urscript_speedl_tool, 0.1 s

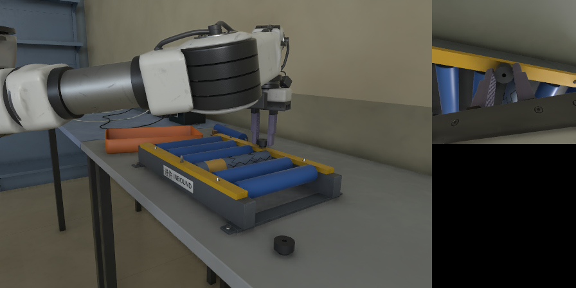R 115 166 734, 1 100 -1, 86 -1 -50, 27. Base. Camera 1043, 0 24 97, 100 -2 0

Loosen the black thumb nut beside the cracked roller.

speedl(in_tool([0.000, -0.001, 0.005, -0.02, 0.01, 1.82]), a=5)
rq_move(157)
set_base([0.000, 0.000, 0.00])
